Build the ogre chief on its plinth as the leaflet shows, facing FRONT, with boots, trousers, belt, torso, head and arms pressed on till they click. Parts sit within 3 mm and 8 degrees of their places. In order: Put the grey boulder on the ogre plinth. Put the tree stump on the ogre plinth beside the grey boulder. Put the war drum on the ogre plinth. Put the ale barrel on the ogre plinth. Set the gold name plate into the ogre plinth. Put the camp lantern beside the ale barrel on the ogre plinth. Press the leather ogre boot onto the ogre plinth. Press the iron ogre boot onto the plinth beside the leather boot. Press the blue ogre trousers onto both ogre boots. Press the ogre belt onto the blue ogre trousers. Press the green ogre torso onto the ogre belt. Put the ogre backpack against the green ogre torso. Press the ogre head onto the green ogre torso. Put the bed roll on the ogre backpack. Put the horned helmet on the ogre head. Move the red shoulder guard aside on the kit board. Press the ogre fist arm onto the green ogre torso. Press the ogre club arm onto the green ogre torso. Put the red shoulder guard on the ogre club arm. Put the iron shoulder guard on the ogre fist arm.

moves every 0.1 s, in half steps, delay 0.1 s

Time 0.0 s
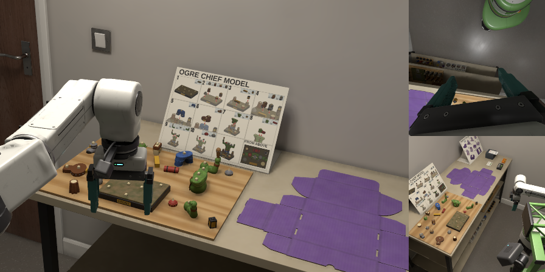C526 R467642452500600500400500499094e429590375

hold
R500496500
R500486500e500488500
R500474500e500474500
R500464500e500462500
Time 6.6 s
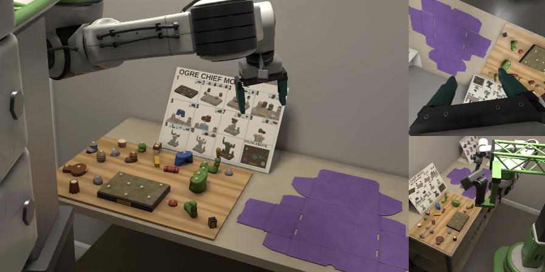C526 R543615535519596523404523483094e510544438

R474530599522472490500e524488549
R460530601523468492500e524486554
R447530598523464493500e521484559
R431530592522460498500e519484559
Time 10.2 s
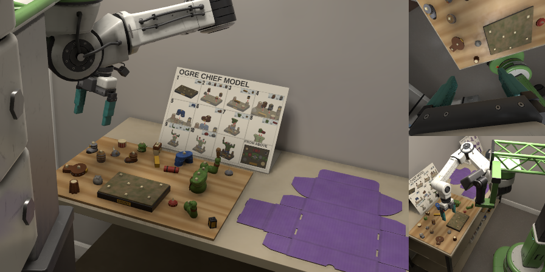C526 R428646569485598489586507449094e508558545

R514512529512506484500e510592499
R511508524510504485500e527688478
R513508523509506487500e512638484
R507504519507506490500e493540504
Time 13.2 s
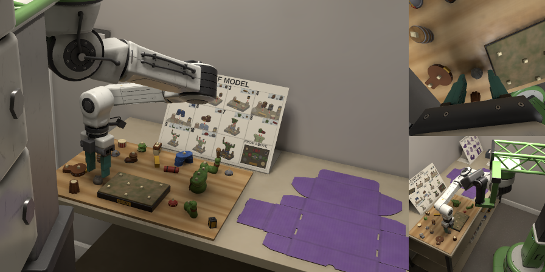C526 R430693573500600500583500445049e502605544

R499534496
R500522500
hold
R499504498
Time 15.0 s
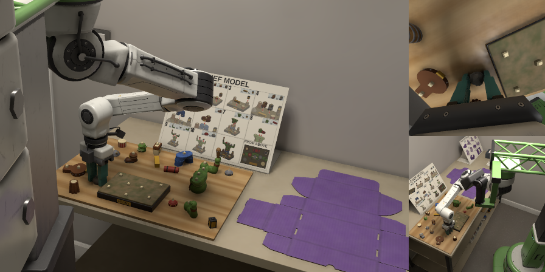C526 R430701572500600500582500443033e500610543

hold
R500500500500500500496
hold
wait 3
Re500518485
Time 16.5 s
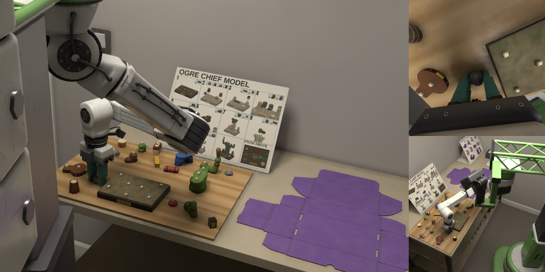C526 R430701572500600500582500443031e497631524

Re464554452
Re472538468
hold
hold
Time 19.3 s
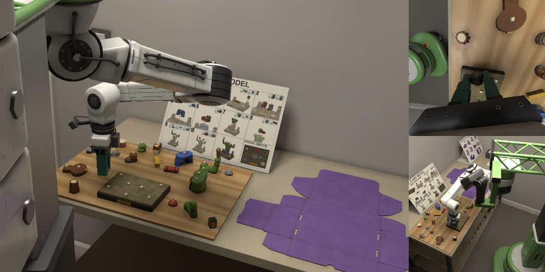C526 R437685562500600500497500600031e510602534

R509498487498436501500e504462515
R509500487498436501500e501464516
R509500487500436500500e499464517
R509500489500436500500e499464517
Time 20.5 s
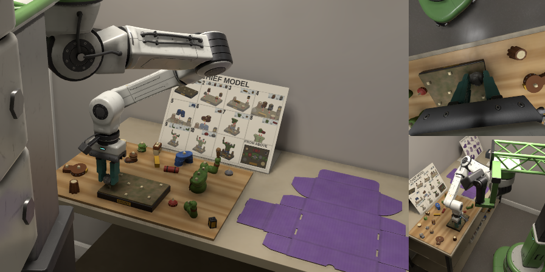C526 R441690556501600499407501538031e509585544

R500502500
R500502500
hold
hold
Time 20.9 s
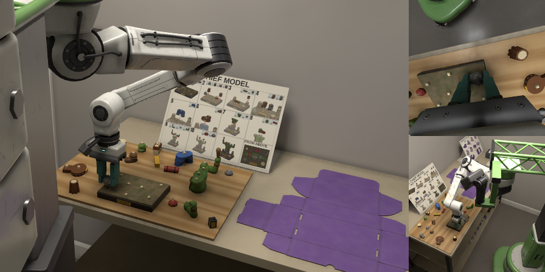C526 R441690556501600499407501538031e509586544

hold
R500504500501498502500
R500510500
R500512500
R500512500
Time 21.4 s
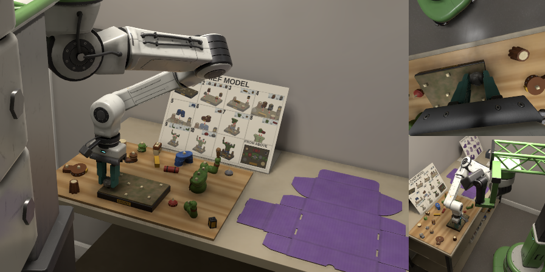C526 R441692556500600499407500537031e509586544

R500512500
R499514498
hold
hold
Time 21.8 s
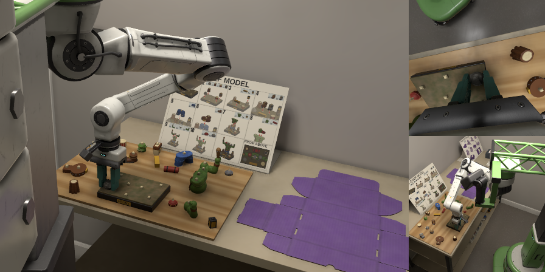C526 R441695556500600500407500537031e508588544

hold
R499500498500500500514
hold
hold
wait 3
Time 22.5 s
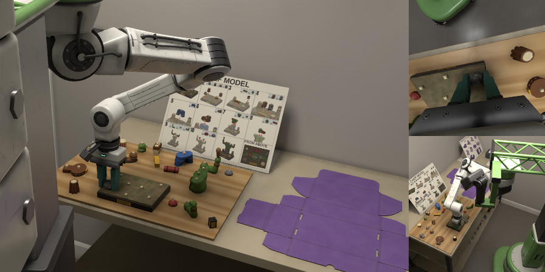C526 R441695556500600500407500537036e508589544

R500500500
hold
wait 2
R500488500
R496472499
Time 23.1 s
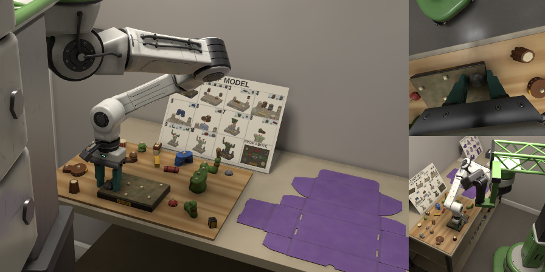C526 R441695556500600500407500537045e508589544

R480458502500504500500
R459450503500510500500e486492518
R437458505500514500500e469512532
R423474505500514500500e454526544
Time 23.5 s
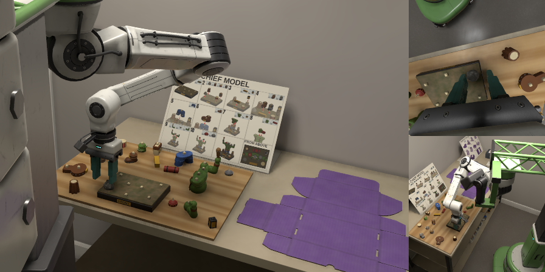C526 R437687557500600500408500540045e507586546

R418488504500514500500e445536547
R422496503500514500500
R438512503500512500500
R461526503500508500500
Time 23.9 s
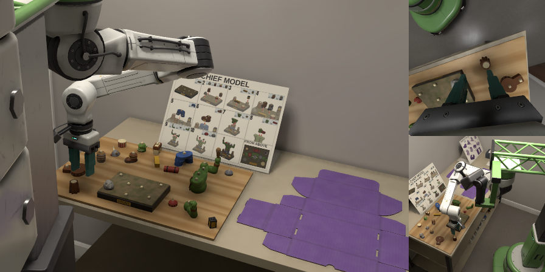C526 R420683558500600500413500550045e496592555

R482526501500504500500
R494518502
R500510500
hold
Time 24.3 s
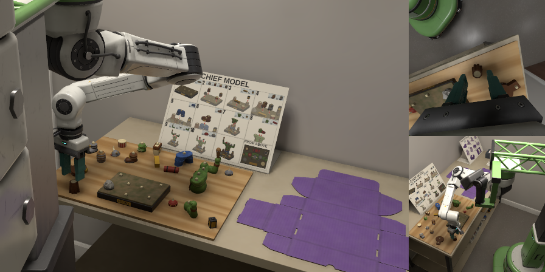C526 R415688558500600499415501553045e491598558

hold
hold
R501508502500500500496
R501520502
R500532500
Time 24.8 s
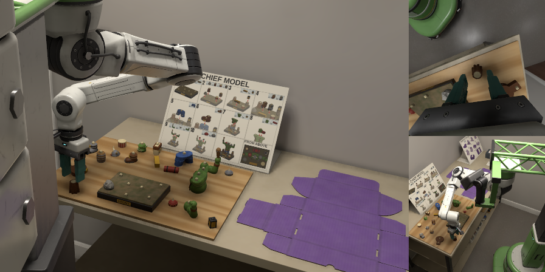C526 R415689558500600500415500553045e491598558

R500538500
R501532502502502501496
R500520500
R500508500500500500496
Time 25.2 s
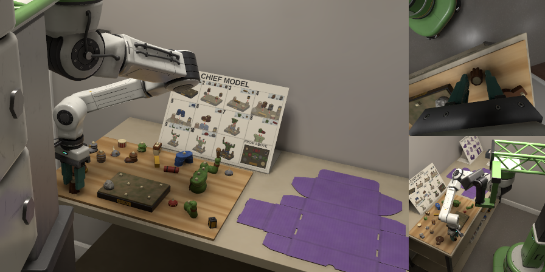C526 R415697559500600500415500553038e490602557

R500502500
R500500500500500500496
Re503506495
R499498498500500500496
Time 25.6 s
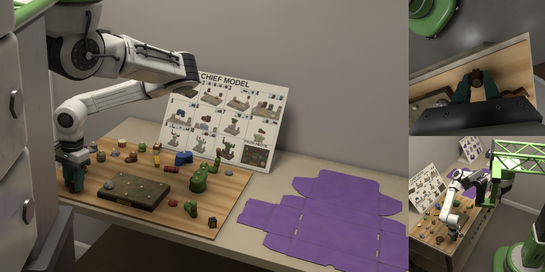C526 R415698559500600500416500554030e489603557

hold
R500498500500500500496
hold
hold
hold
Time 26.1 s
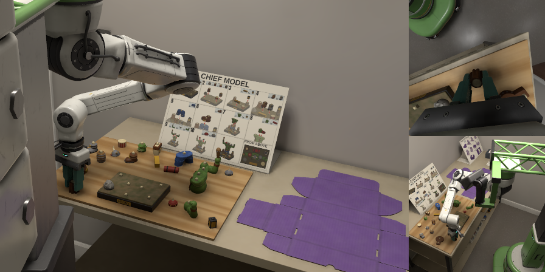C526 R415698559500600500416500554027e490603556

R502490499
R504478501500504500500
R515468508500516500500
R529464515500528500500
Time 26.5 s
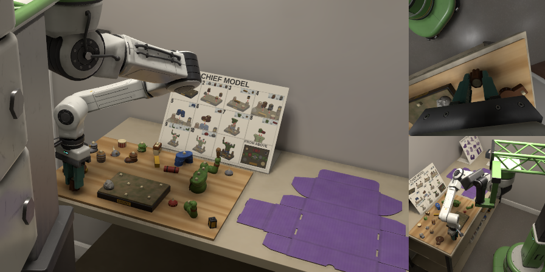C526 R416695559500600500417500556027e491602556

R539468520500536500500
R546476522500540500500
R550480523500542500500e542494459
R551482525500544500500
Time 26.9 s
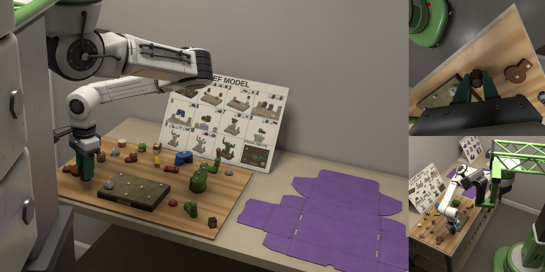C526 R423689563500600500432500573027e499598551

R551484525500544500500
R549484526500542500500
R551484525500542500500
R551484525500544500500
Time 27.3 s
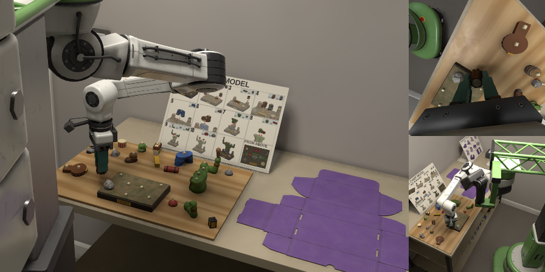C526 R435685569500600500462500593027e507596543

R549488526499542498500
R546494522499540498500e522502467
R533508515502530499500
R522520510502518499500
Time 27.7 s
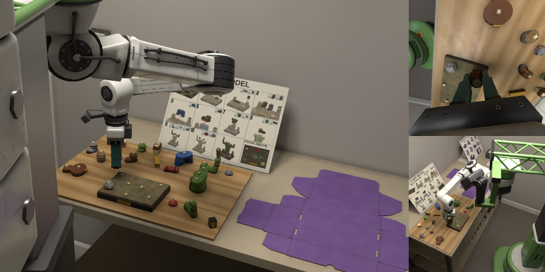C526 R446683574500600500492500600027e512595536

R510522506500508500500
R502514501
R499508498
hold
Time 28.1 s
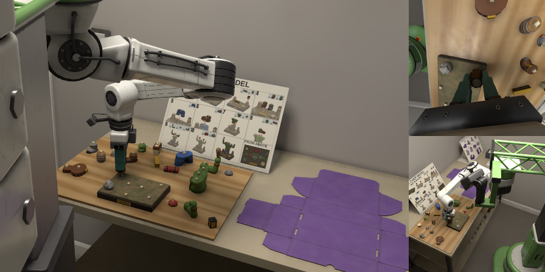C526 R447687574500600500498500600027e512598533

hold
R500500500
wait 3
R498504501
R498510501
R500512500
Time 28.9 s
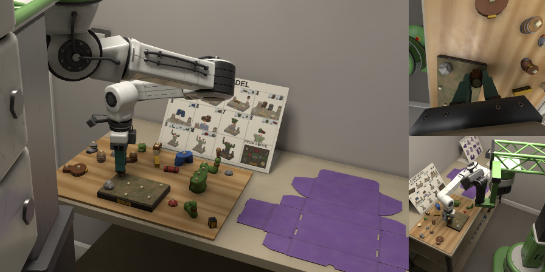C526 R447688574500600500497500600027e512598533

R501512498
R499514498
R500512500
R498508501
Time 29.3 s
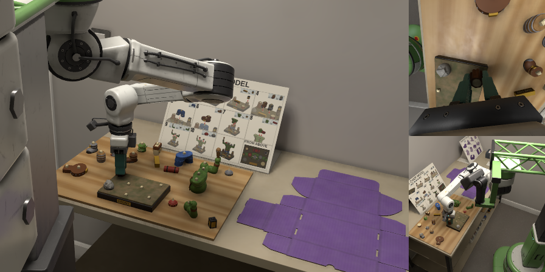C526 R447690574500600500498500600027e512600533

hold
hold
R496500501500502500520
hold
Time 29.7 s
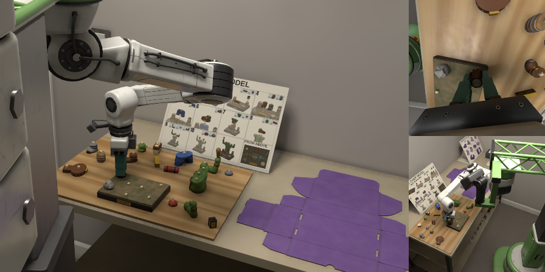C526 R448692574501600500498500600027e511600533

hold
hold
hold
hold
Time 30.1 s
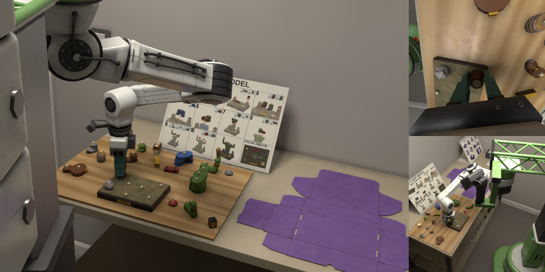C526 R447692574501600500498500600039e511600534

hold
hold
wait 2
R501486498
R501468502
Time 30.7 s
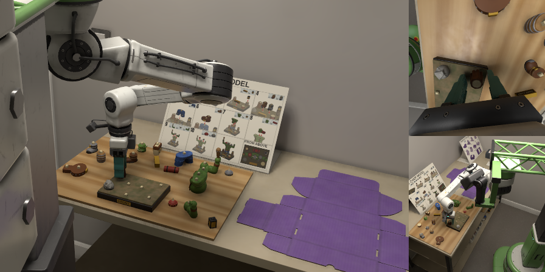C526 R447692575500600500498500600047e511601534

R497448519
R493440541500504500500
R490454567500508500500e483482536
R488476589500508500500e467500547
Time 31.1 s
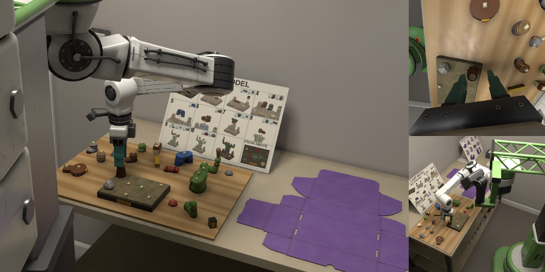C526 R447682579500600500499500600047e511595536

R486498597500508500500
R487508599500508500500
R487512599500508500500
R485514600502510499500
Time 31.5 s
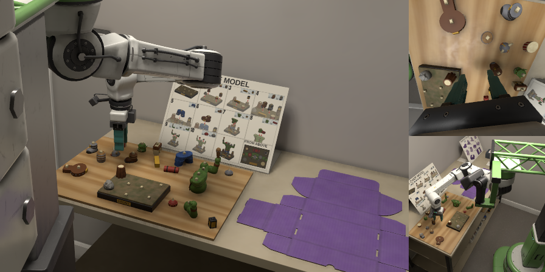C526 R444680599500600500506500600047e503596547

R485514600502510499500
R487514599502508499500
R488514597502508499500
R488518591502508501500
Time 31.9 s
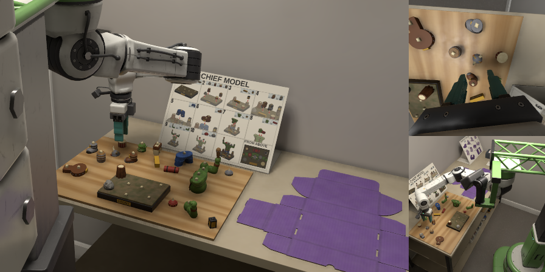C526 R441683620500600499512501599047e489598559

R491528569502506501500
R495534547502504499500
R498532523
R500524508
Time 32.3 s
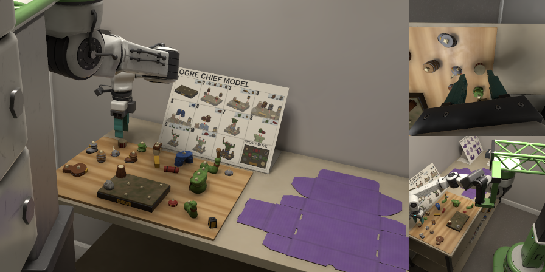C526 R439688634500600499517501599047e475602567

R502512499
R499504498
hold
hold
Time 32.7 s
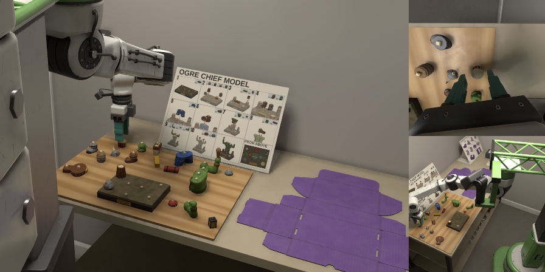C526 R439692636500600500517500599047e473603567

R500508500500502500496
R502518499
R500528500
R500532500
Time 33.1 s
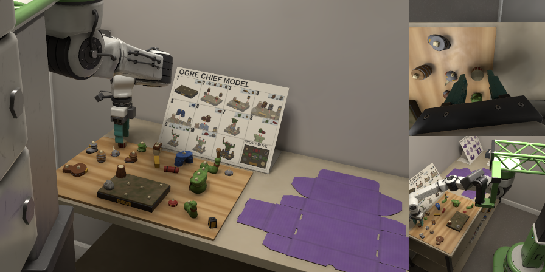C526 R439695636500600500518500598047e472604567

R500528500500500500496
R502518499
R500506500500500500496
hold
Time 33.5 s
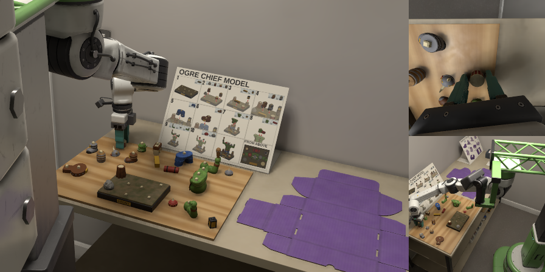C526 R439700636500600499518500598037e469607567

R500500500500500500496
R500500500
R500500500502500499496
R500498500
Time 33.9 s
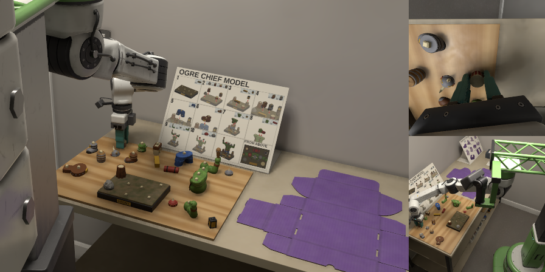C526 R439700636500600499518501598033e469608567

R500498500500500500496
hold
hold
hold
R500490500
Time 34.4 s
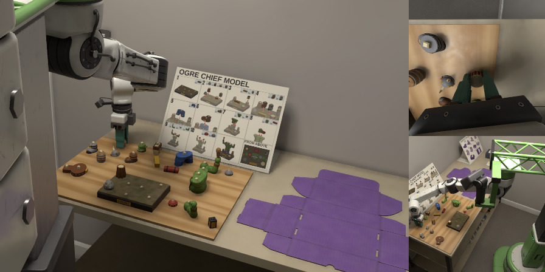C526 R439700636500600500518500598029e469608567

R501476498
R504456493
R506444484
R513446465
